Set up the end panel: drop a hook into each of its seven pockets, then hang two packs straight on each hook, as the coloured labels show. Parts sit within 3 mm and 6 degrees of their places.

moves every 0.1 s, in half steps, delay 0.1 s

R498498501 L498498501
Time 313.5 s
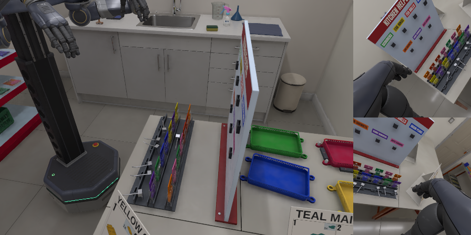C537 R410571437500600500581500441096t515488623i521606624m504606625r487607622l472604602e333563419 L453568523500600500419500559096t515512623i521394624m504394625r487393622l472396602e451568594

Lm500502500
Li498500500m500519499r500511501l500502501
R496500502 L496500502i496500500m500544485r500542494l502524507
Li495500500m501555462r502563467l506554496
Lm502541456r503551448l507561468
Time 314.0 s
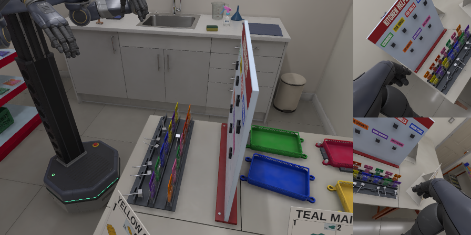C537 R410571437500600500581500441096t515488623i521606624m504606625r487607622l472604602e333563419 L453568523500600500419500559086t515512623i518395624m504428617r487423620l473411608e451568594

Li498500500m502518469l505539455
Lm501504487l501511465
Lm500501494l500500486
Lm500500496r500499495l501500495
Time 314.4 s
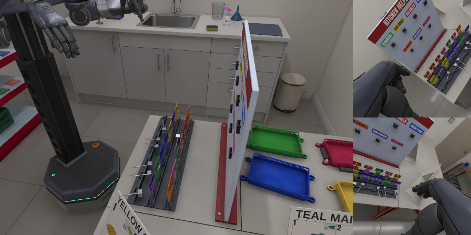C537 R410571437500600500581500441096t515488623i521606624m504606625r487607622l472604602e333563419 L453568523500600500419500559072t515512623i516395624m506456578r490461571l478462564e451568594

Rm500498500 Lm500500497l501499496
Ri498500500m500481499r500489501l500498501 Lr500500498l501500498
Ri496500500m500456485r500458494l502476507 Lr500500499l500499499
Ri495500500m502445462r502437467l506446496
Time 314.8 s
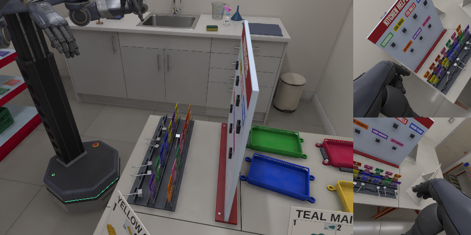C537 R410571437500600500581500441096t515488623i520606624m504594625r487599622l472602603e333563419 L453568523500600500419500559072t515512623i515394624m506456575r490460567l479462560e451568594

Rm502459456r503449447l507439468
Ri498500500m502482469r502477457l505461455
Rl501489465
Rm500499494r500500496l500500486
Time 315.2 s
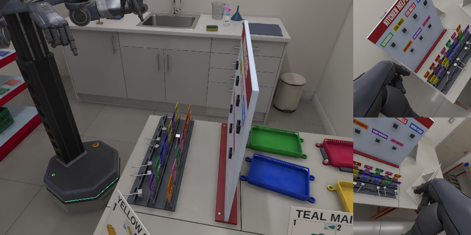C537 R410571437500600500581500441071t515488623i516604624m506544581r490539574l479538577e333563419 L453568523500600500419500559072t515512623i515394624m506456575r490460566l479461560e451568594

Rt500501500i500499500m500500495r500501495l500501493 Lt500499500i500501500
R494496501499496498500t500509501i500491501 L499496503499504498500t500491502i500509502
R487494500497490499500t500513501i500489501 L499494507500510496500t500488501i500512501e495498518
R479492497495484498500t500515501i500485501 L499492512499518494500t500485501i500515501e491496531
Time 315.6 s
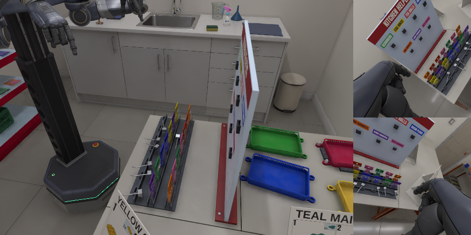C537 R410570437500600500582499443063t515493624i516599625m506543574r490540567l478539560e332563419 L454568524500600500421500561064t515507624i516400625m506456575r490460566l479461560e451569594

R469486495494478496500t500513500i500486500 L501490515498524492500t500489500i500512500e491504531
R464484495491472495500t500513500i500487500 L502488519498528492500t500489500i500512500e491510531
R462484494490466494500t500514500i500488500e456516492 L503486521497530490500t500488500i500512500e485506538
R459482493491466495500t500513500i500488500e453514494 L505486520497534490500t500488500i500512500e483502542
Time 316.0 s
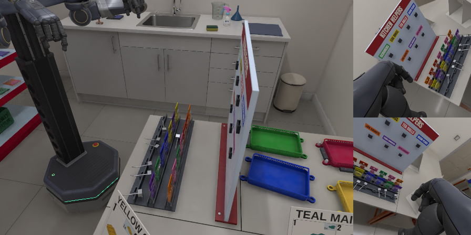C537 R404568436503600495590495456040t515508624i516583625m506543574r490540566l478539559e326566417 L454566526506600499431505572043t515494625i516415625m506456575r490460566l479461560e449569601

R458482491491466495500t500510500i500488500e452512497 L503486521499534489500t500490500i500512500e483504542
R458482491491466495500t500508500i500495500e454516498 L503486521499534489500t500491500i500505500e483504537
R459482493491466495500t500502500i500496500e463520498 L503486521499534489500t500492500i500505500e482504536
R459484493488466495500t500503500i499498500 L506486522497534490500t500497499i500506499m500500499r500500499l500500499e486510527
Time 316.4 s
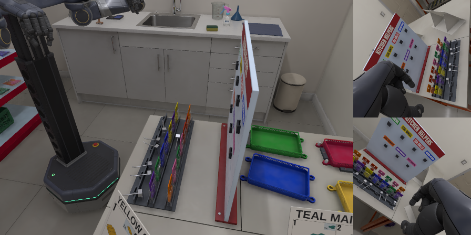C537 R396564434509599489598489481020t515522624i516570625m506543574r490540566l478539559e316569416 L456563530513599495453510587023t515480625i516429626m506457575r490460566l479461560e445569610

R459484493488466495500t500503499i500495499 L506484522497534488500t501486496i502519495m500500497r500500497l500500497
R459484493491466495500t501514497i501485497m500500498r500500497l501501498e474518502 L506486522498534487500t500495499i500505499m500500499r500500499l500500499
R460484491492466497500t500504499i500496499m500501500r500500499l501500500e466508503 L504486522499534489500t501486497i501510497m500500498r500500498l500500498
R463482492491468495500t501510498i501491498m500500498r500500498l500500499e469502504 L502488519498532492500t499506502i498490503m500500502r500500502l500500502
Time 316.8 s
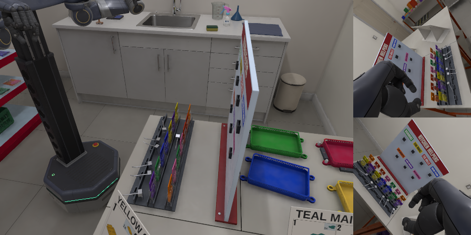C537 R388561432516597485599485508011t515528623i516564624m506543573r490540566l478539559e309574416 L458560535520597489478515596005t516469622i517442623m506457572r490460564l479461558e443573614

R465484492491472495500t499493502i499508502m500500502r500500501l500500501 L502488517498526492500
R471490496495478498500r500500501l500500501 L503492514499520494500
R479494497496484500500 L503494510499518494500e497498504
R488494499497490499500e486496503 L501494506500512496500t500501500e496496506
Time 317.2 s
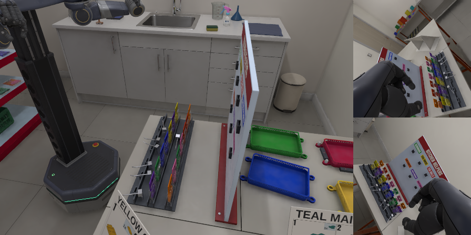C537 R380557430523596483594483531013t515527624i515566625m506543574r490540566l479539559e304575417 L459557538523596483500517599015t515474624i515433626m506457574r490460566l479461560e444576614

L498496505
hold
hold
R498500501
hold
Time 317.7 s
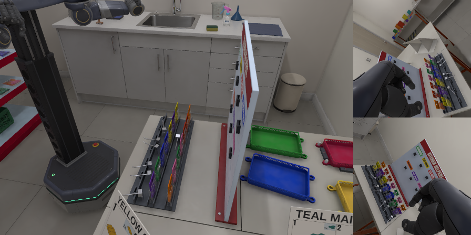C537 R380557430524596483593483534015t515525625i515567626m506543575r490540566l479539559e302575417 L459557539524596483504517598015t515475624i515432626m506457574r490460566l479461560e443575614

hold
R495498503 L496498502
hold
hold
hold
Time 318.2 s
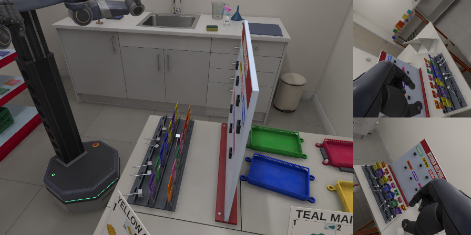C537 R379557430523596483593483534015t515525625i515567626m506543575r490540566l479539559e302575417 L459557539524596483504517599015t515475624i515432626m506457574r490460566l479461560e443575614

hold
B502498502
B507492507
B515484515
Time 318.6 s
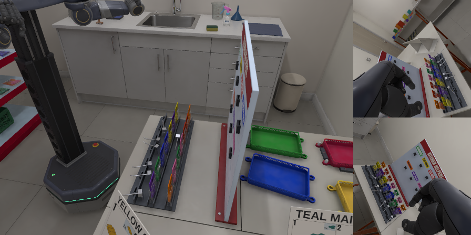C537 R380557430524596483592483534015t515525625i515567626m506543575r490540566l479539559e303575417 L459557539524596483504517598015t515475624i515432626m506457574r490460566l479461560e443575614

B523477523
B530471529
B535465534
B540460539
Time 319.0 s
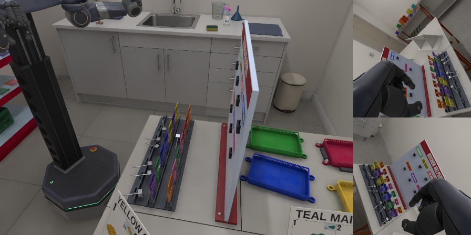C537 R391557418525596485590483541015t515525625i515567626m506543575r490540566l479539559e313575402 L462557533525596484496517598015t515475624i515432626m506457574r490460566l479461560e441575608

R498500501 B544457543
B547455545
B547454546
L498500501 B547453546
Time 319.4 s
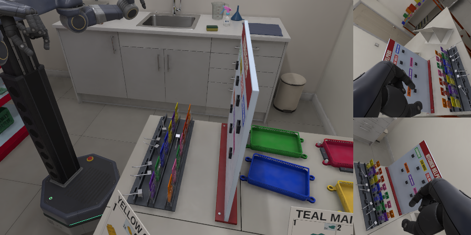C537 R412557400527596488583483552015t515525625i515567626m506543575r490540566l479539559e336575375 L468557523527596488483517597015t515475624i515432626m506457574r490460566l479461560e437575596

B546455545
B544458542
B539461538
B534466533
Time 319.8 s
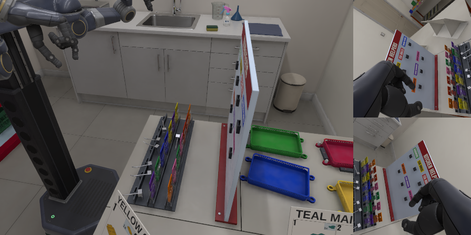C537 R436557384528596492576483563015t515525625i515567626m506543575r490540566l479539559e365575350 L475557514528596492471517594015t515475624i515432626m506457574r490460566l479461560e434575582

B528472528
B522478522
B514485515
B507493507
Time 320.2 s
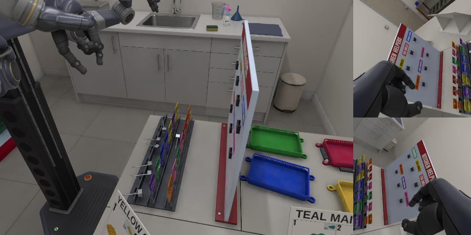C537 R451557377528596494571483568015t515525625i515567626m506543575r490540566l479539559e385575335 L479557509528596494464516592015t515475624i515432626m506457574r490460566l479461560e433575573

hold
hold
hold
hold
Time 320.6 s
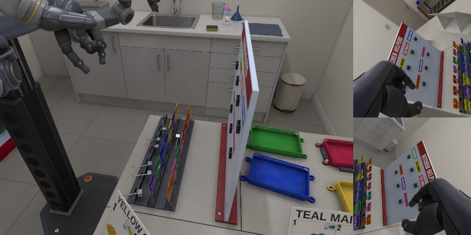C537 R452557378529596494570483569015t515525625i515567626m506543575r490540566l479539559e388575334 L479557510529596494463517591015t515475624i515432626m506457574r490460566l479461560e433575572

hold
hold
hold
hold
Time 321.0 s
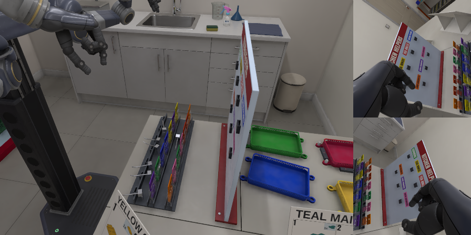C537 R453557377528596495570483569015t515525625i515567626m506543575r490540566l479539559e388575334 L480557509529596494463517591015t515475624i515432626m506457574r490460566l479461560e434575572

hold
R498504501 L498504501
R500514500e503514501 L499514498e502514499
R498526501e503526501 L499524498e502526499
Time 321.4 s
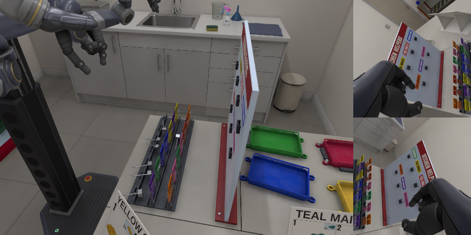C537 R453557377528596494570483569015t515525625i515567626m506543575r490540566l479539559e388575334 L480557510529596494463517591015t515475624i515432626m506457574r490460566l479461560e434576572

R497536499e500536500 L498536501e500538500
R496544500e500544500 L496544502e500546500
R496550502e500550500 L496550502e500552500
R498548501e502548499 L496548502e502550499
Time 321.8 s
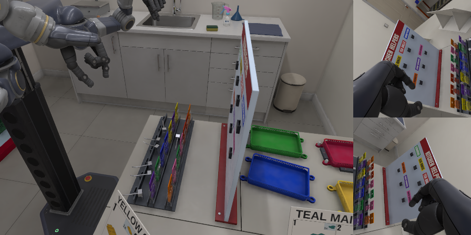C537 R453566377528596494570483569015t515525625i515567626m506543575r490540566l479539559e388583334 L480565509529596494463517591015t515475624i515432626m506457574r490460566l479461560e433583572

R498536501e503538501 L497538499e502538499
R498530501e503532501 L497532499e502532499
R496536500e500536500 L497534499e502536499
R496538500e500538500 L498536501e502536499
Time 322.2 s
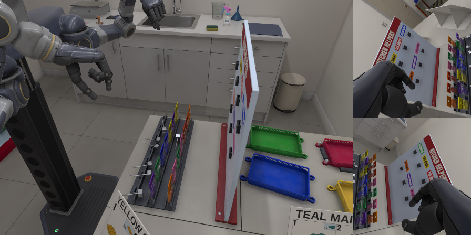C537 R453576377528596494570483569015t515525625i515567626m506543575r490540566l479539559e388592334 L480576509529596494463517591015t515475624i515432626m506457574r490460566l479461560e433593572

R498534501e503536501 L498534501e500536500
R498532501e503534501 L496534502e500534500
R498536501e503538501 L496536502e502538499
R497540499e500542500 L498540501e502542499
